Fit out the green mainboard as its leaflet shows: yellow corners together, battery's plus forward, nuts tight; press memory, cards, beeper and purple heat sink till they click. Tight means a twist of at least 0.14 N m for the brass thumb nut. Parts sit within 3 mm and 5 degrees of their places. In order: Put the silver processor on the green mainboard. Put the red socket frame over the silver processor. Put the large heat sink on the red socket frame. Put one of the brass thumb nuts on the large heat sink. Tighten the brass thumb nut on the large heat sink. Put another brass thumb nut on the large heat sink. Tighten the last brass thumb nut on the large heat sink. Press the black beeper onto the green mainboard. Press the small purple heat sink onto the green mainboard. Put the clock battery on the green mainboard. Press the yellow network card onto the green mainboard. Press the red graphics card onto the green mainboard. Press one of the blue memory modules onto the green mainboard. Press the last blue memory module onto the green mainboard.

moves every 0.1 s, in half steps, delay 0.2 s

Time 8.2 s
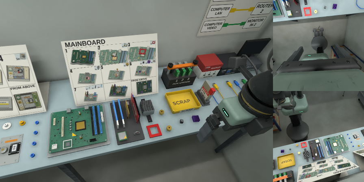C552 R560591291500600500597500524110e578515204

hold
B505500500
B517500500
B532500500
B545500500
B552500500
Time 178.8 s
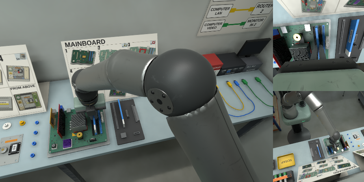C552 R465658337499600500597501525005e519544289

R500514500
hold
hold
hold
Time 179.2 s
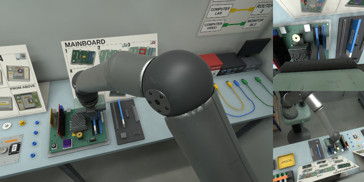C552 R465659337499600500597500525005e519544289

R500510500
R500504500
R500500500
R500496500
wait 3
R500496500498500499514
R500496500498500499509
R500496500500500500500
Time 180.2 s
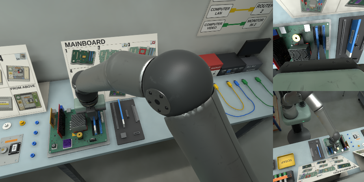C552 R465659337500600500597500525005e519544289

hold
hold
hold
R500490500
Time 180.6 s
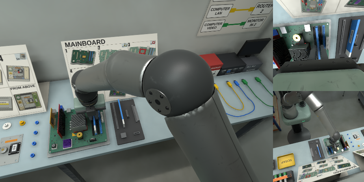C552 R465658337500600500597500525014e519544289

R500478500
R501458498
R506446502
R535454512
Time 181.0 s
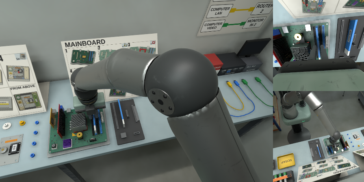C552 R465653337500600500597500525014e520542287

R566472523499500497500
R582492529501500496500
R582508529501500496503
R576514527501502496500
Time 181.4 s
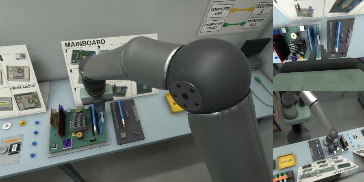C552 R478646341501600501597499525014e528536286

R564516524
R545516516501500498500
R529516510
R514510505499500497500
